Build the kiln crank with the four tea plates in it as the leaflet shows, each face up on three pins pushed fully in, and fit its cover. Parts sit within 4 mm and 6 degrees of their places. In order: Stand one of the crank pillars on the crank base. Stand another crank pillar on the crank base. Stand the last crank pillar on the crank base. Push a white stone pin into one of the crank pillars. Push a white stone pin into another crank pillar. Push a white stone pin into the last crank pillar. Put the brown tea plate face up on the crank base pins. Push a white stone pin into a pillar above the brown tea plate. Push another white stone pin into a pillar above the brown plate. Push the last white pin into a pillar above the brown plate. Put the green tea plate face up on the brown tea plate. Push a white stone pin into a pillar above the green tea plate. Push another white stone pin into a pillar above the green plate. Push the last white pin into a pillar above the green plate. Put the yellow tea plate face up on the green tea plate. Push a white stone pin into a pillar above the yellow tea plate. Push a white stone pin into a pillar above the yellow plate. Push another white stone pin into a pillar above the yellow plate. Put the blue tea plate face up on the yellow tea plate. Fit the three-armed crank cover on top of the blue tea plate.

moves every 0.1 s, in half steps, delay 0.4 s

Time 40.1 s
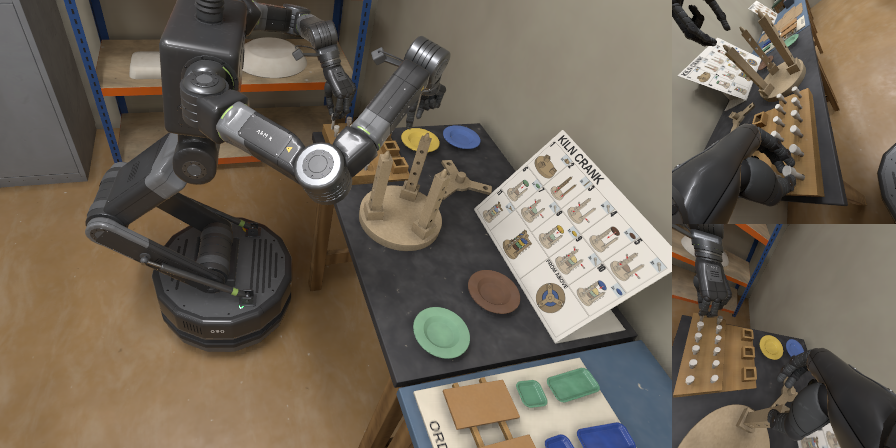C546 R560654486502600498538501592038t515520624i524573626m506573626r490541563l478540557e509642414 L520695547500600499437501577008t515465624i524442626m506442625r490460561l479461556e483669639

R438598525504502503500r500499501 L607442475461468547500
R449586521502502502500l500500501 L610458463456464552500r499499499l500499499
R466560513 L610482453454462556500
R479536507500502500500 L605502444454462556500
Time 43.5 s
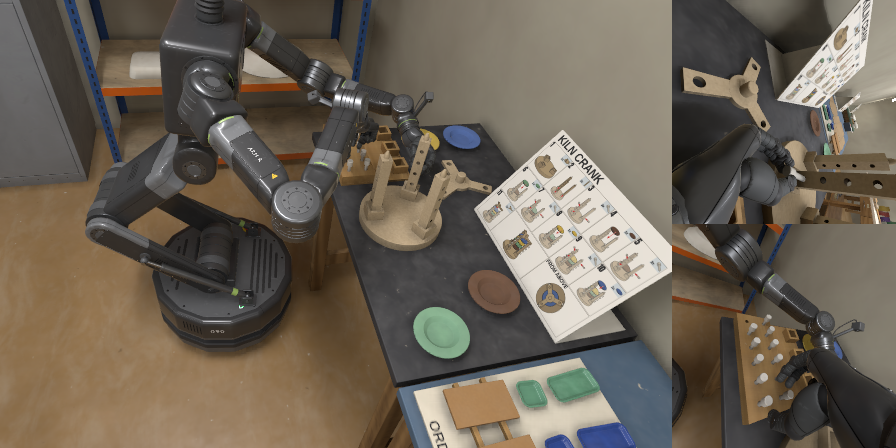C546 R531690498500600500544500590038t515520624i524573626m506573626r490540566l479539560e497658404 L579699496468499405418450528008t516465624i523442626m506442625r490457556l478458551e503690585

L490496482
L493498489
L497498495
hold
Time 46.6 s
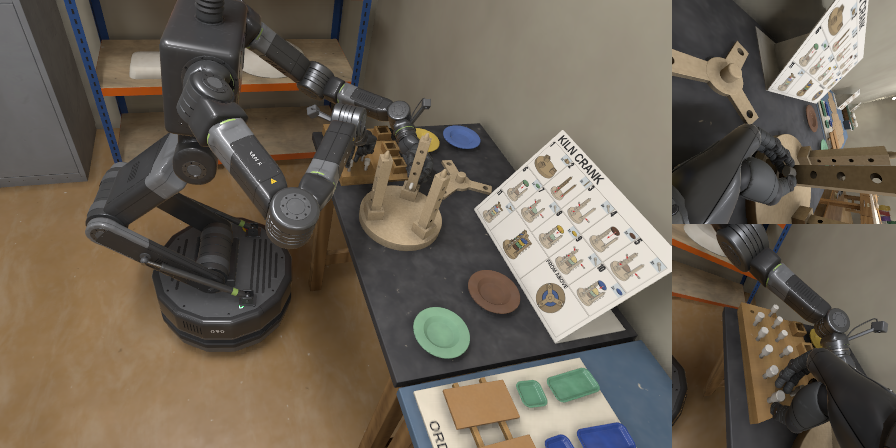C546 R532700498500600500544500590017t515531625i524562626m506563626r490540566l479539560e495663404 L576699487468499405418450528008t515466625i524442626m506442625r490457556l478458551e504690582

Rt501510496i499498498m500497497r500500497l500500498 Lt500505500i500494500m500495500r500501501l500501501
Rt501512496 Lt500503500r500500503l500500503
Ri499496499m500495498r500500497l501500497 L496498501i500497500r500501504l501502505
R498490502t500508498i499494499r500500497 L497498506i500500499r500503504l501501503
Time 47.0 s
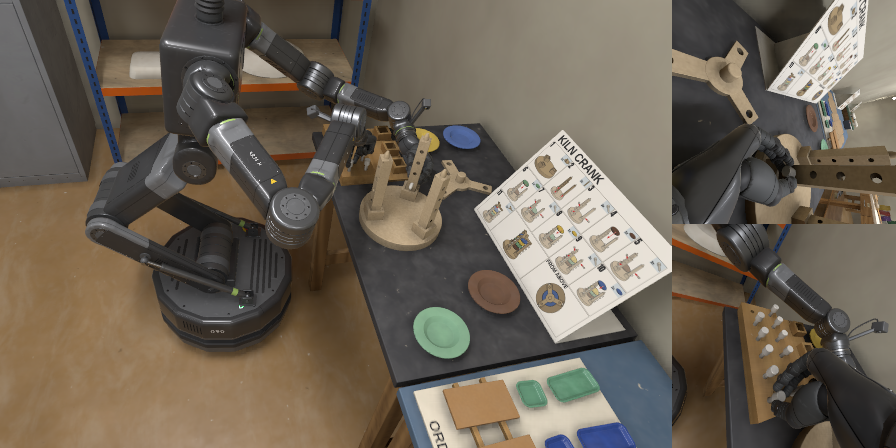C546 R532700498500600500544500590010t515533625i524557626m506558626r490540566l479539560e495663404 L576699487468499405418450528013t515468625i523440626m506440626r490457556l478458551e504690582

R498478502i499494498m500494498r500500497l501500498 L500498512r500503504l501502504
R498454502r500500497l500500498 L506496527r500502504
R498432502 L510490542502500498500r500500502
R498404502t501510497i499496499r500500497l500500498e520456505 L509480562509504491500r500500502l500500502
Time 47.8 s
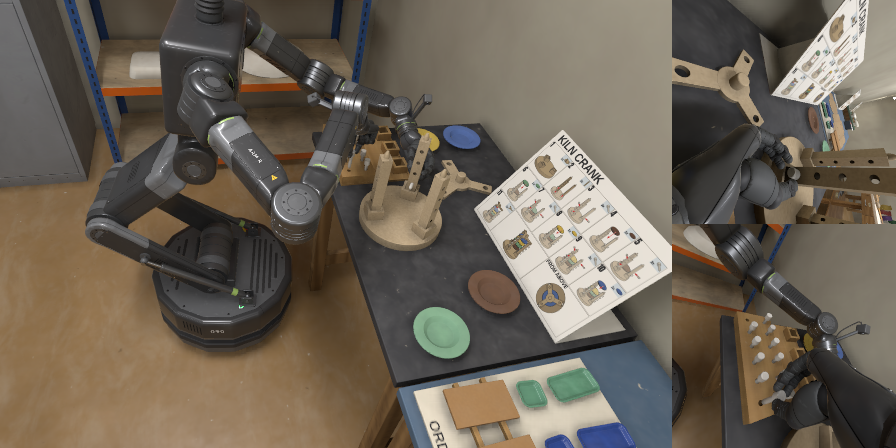C546 R532689498500600500544500590008t515535624i524557625m506558626r490540560l479539555e497659404 L577698494467501405418451528021t515471625i523435625m506435625r490461564l479461558e504690584

R498450500r499501499l500501499 L480460622552522461500
R498476500 L480464624554522459500
L480472624554522459500e483438576
R498498502r500501499l500501499 L478478624554522459500
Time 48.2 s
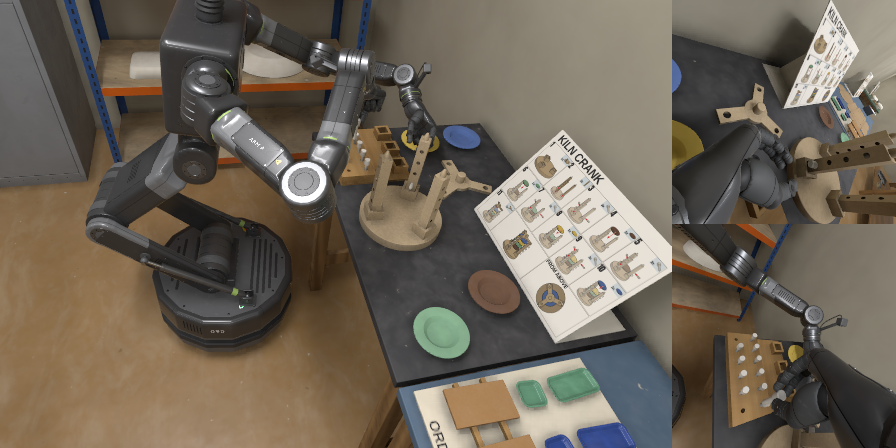C546 R532664498501600500544500590008t516535624i524557626m506558626r491541558l479540552e502648407 L577690516462531413411461525021t515471625i523435625m506435625r490460566l478461559e505681600

L478484622554522459500
L476490622554524459500
L477498620554522461500
L478502608550520465500
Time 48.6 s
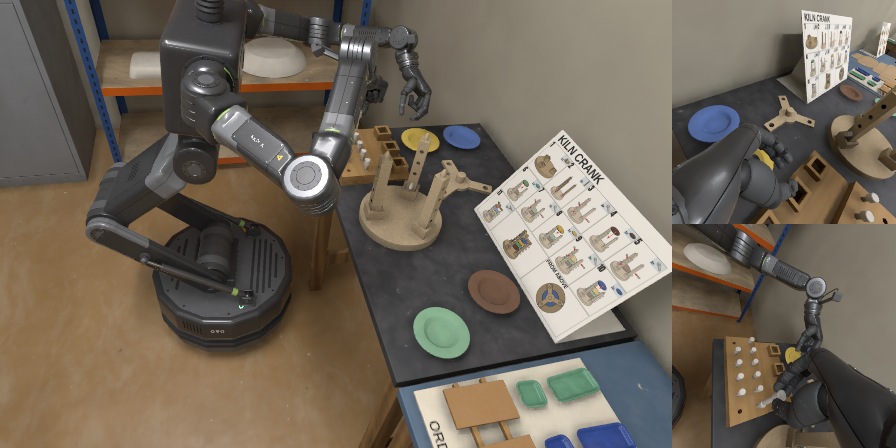C546 R532660498500600500544500590008t516535624i524557626m506558626r490541557l478541552e504645408 L573686544467573441406479527021t515471625i523435625m506435625r490460566l478461559e503668618

L481506592541518469500
L487508563529512480500
L490506539518506486500
L496500516509504493500
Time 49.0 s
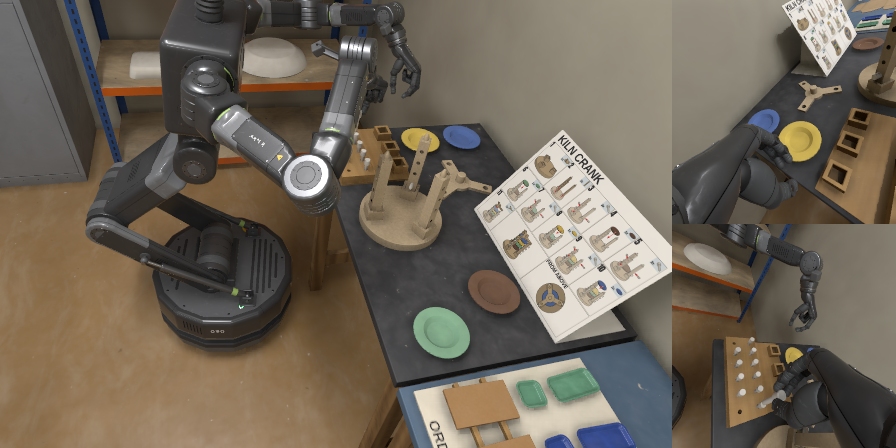C546 R531660498500600500544500590008t516535624i524557626m506558626r490542556l478542551e504645408 L569685573487597480407495537021t515471625i523435625m506435625r490460566l478461559e493660633

L497498504
hold
hold
hold
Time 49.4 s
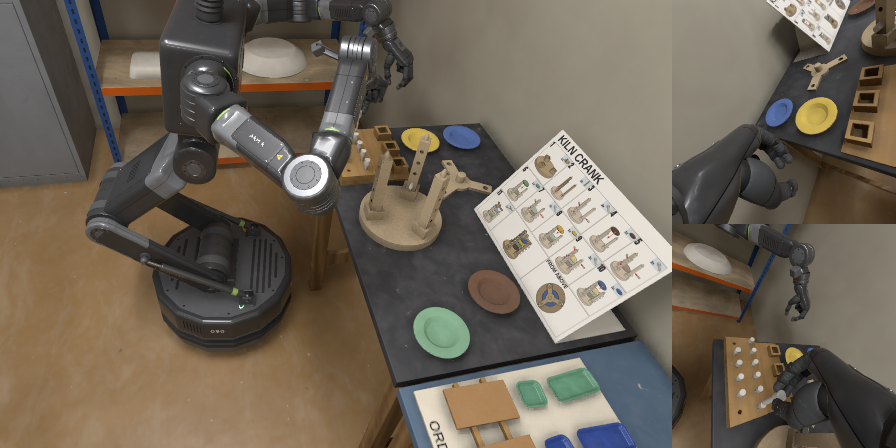C546 R531660498500600500544500590008t516535624i524557626m506558626r490542556l478542551e504645408 L568687586500600500410500544021t515471625i523435625m506435625r490460566l478461559e485658641

hold
L498498498
hold
L498498498
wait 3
B499497502
B497490507
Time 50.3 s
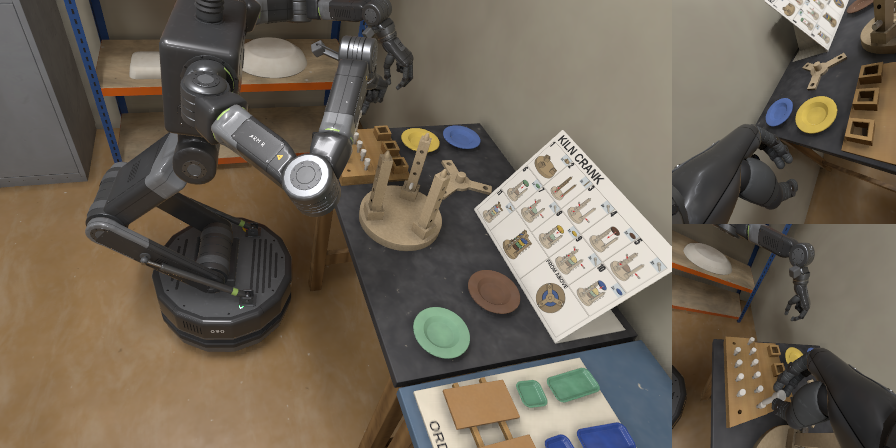C546 R532660498500600500544500590008t516535624i524557626m506558626r490542556l478542551e504645408 L568687586500600500410500544021t515471625i523435625m506435625r490460566l478461559e485658641

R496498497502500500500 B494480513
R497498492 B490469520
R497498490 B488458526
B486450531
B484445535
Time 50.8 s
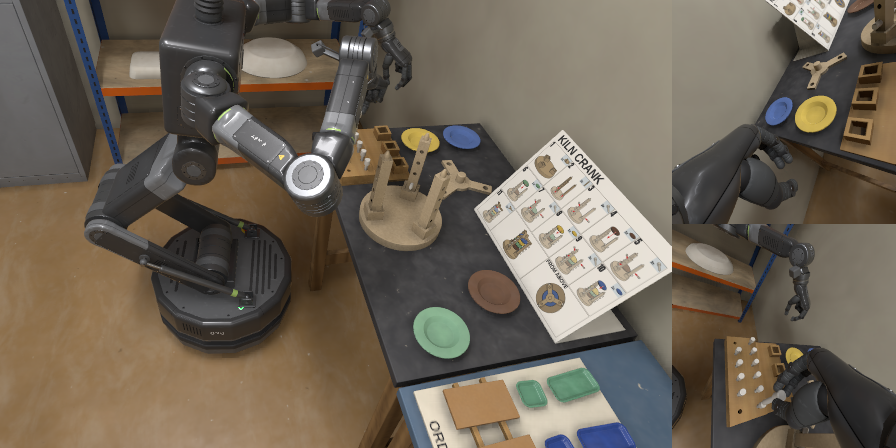C546 R531660498500600499543501590008t516535624i524557626m506558626r490542556l478542551e504645407 L566688586500600500410500543021t515471625i523435625m506435625r490460566l478461559e483658640

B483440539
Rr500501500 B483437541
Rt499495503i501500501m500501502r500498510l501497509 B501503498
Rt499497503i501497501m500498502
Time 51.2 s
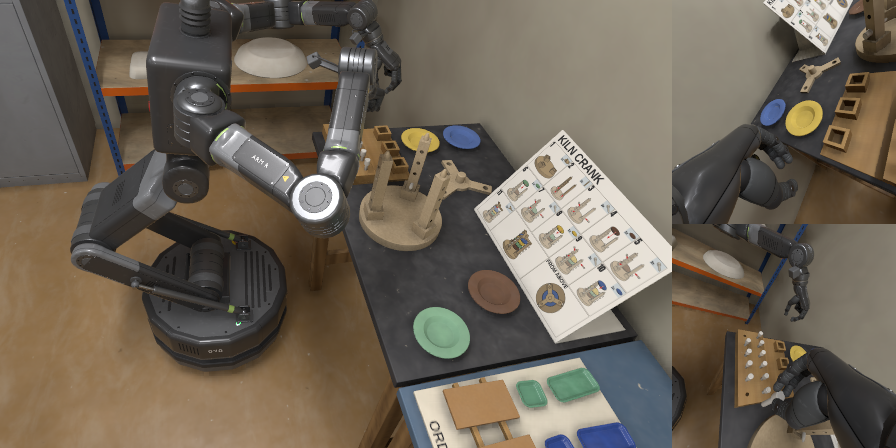C546 R529660485500600500535500593001t516540623i523555625m506556624r490542556l478542551e508645395 L556687576500600500407500536021t515471625i523435625m506435625r490460566l478461559e471658626

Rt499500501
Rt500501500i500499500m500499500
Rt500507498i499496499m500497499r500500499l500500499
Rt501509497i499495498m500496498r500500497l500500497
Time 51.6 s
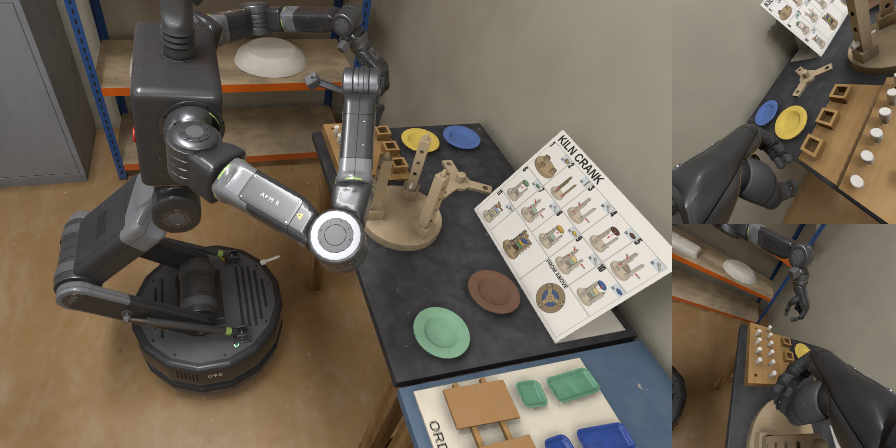C546 R528660469499600504529496596000t515540624i523554625m506554625r490540561l479540556e516645383 L548684562500600504404499529021t515471625i523435625m506435625r490460566l479461559e455658608

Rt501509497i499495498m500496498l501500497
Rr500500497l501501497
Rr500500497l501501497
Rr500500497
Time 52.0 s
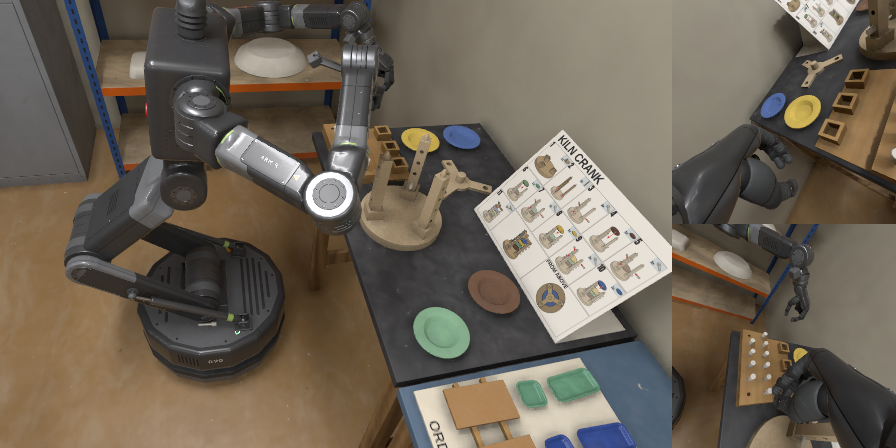C546 R529660486500600499532501595000t515542624i524551626m506552625r490540565l479539559e513645390 L553689577500600499405500532021t515471625i523435625m506435625r490460566l479461559e462658617

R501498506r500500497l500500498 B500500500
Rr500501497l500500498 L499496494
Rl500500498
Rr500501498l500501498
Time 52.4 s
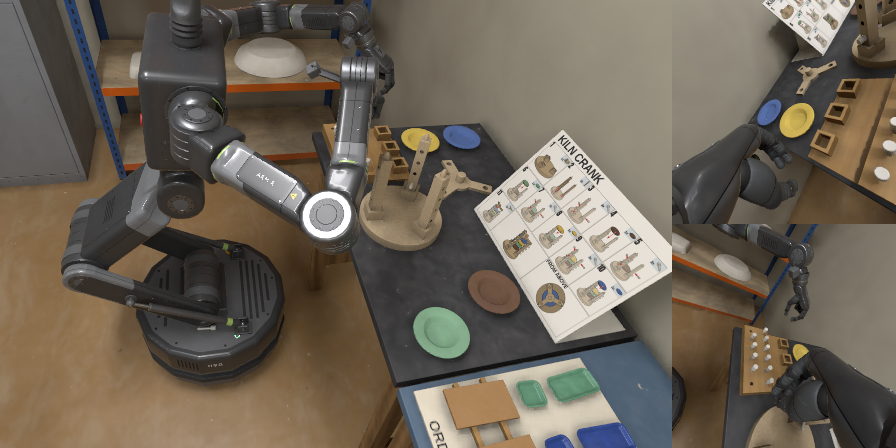C546 R528660480500600500531500595000t515543624i524551625m506551625r490540561l479540555e513645387 L551687572500600501405500531021t515471625i523435625m506435625r490460566l479461559e462658615

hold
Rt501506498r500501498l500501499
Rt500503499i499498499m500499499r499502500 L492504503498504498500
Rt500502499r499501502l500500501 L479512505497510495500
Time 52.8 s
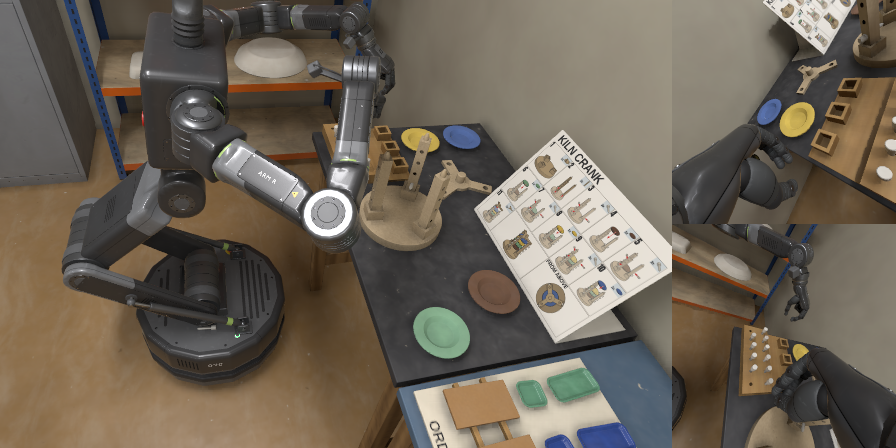C546 R528660480500600500532500595000t515543624i524551625m506551625r490541558l479540553e513645387 L552687571500600500405500532021t515471625i523435625m506435625r490460566l479461559e462658615

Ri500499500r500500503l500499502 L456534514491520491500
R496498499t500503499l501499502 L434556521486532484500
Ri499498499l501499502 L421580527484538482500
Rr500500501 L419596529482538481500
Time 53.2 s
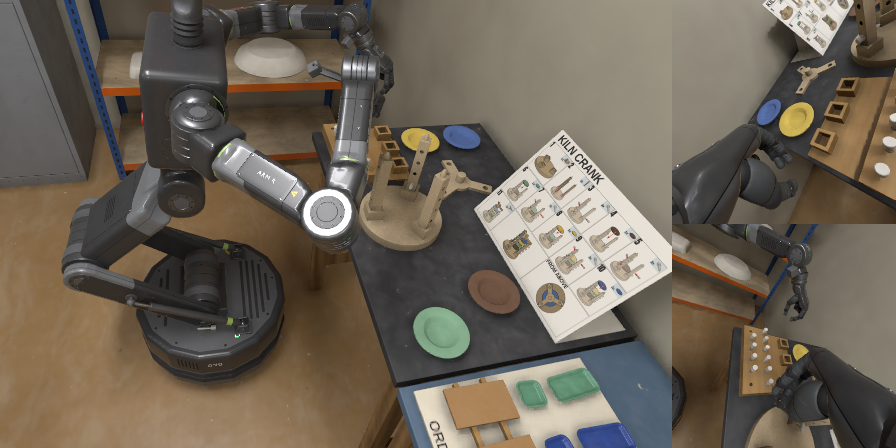C546 R528660480500600500531500595000t515543624i524551625m506551625r490542557l478541551e513645387 L551688572501600500406501534021t515471625i523435625m506435625r490460566l479461559e461659615

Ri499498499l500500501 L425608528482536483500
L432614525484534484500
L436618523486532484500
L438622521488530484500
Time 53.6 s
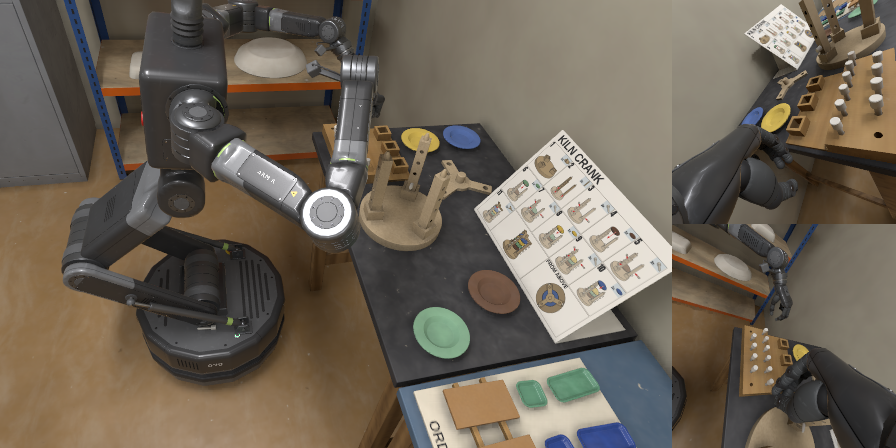C546 R528660480500600500531500595000t515542624i524551625m506551625r490542560l479540554e513645387 L537702576511599488418516554021t515471625i523435625m506435625r490460566l479461559e443662621

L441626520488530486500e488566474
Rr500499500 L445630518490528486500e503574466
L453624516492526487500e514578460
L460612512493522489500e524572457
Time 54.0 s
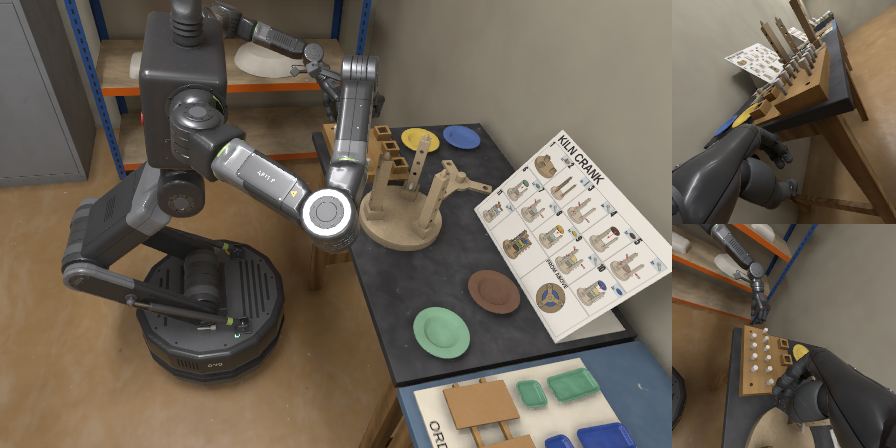C546 R528660480500600500531500595000t515542624i524551625m506551625r490542560l478540555e513645387 L522728582518595473436532570021t515471625i523435625m506435625r490460566l479461559e428667622

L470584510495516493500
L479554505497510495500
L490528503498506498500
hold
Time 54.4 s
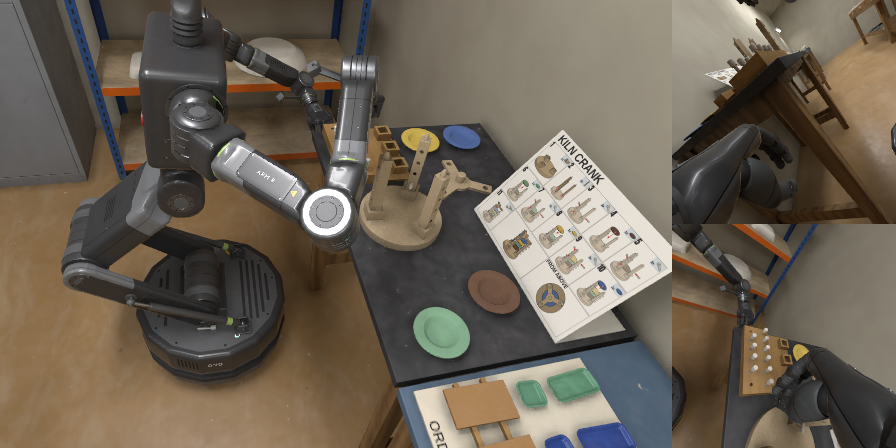C546 R528660480500600500531500595000t515542624i524551625m506551625r490541560l478540555e513645387 L511755585521590462454544577021t515471625i523435625m506435625r490460566l479461559e427683615

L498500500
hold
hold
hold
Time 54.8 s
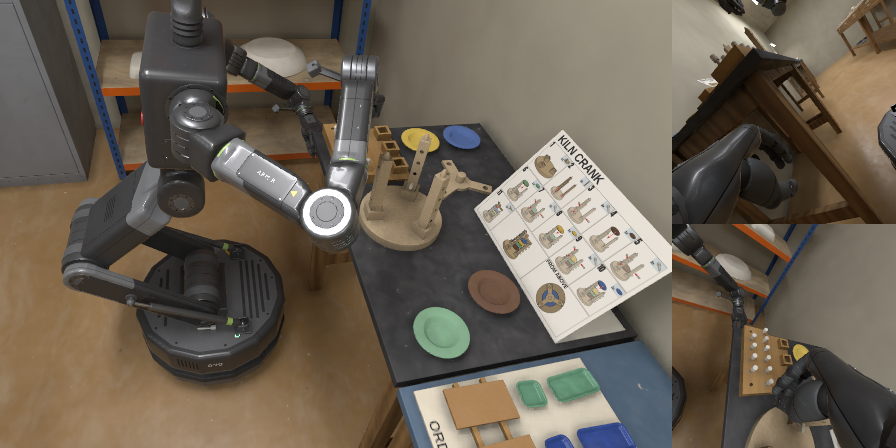C546 R528660480500600500531500595000t515542624i524551625m506551625r490541560l478540555e513645387 L507766587521588457461548579021t515471625i523435625m506435625r490460566l479461559e432692608

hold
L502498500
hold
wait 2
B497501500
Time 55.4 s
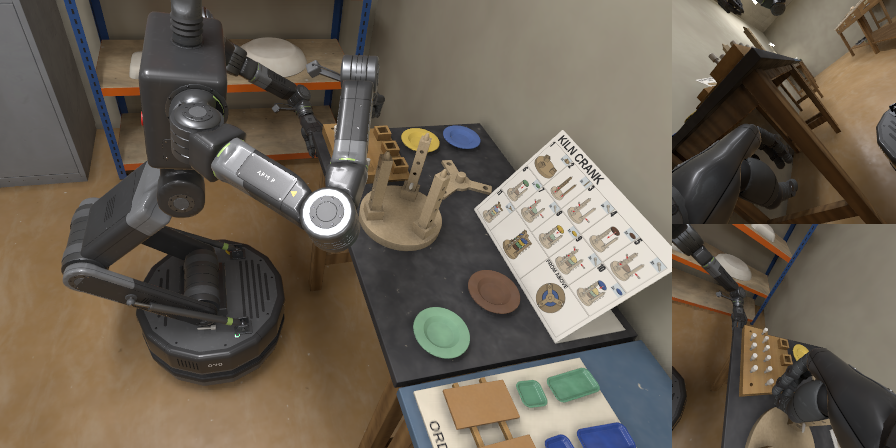C546 R528660480500600500531500595000t515542624i524551625m506551625r490541560l478540555e513645387 L507766587521588458461547579021t515471625i523435625m506435625r490460566l479461559e432692608

B489505500
B477511500
B464517500
B454522499
L494498501 B449524499
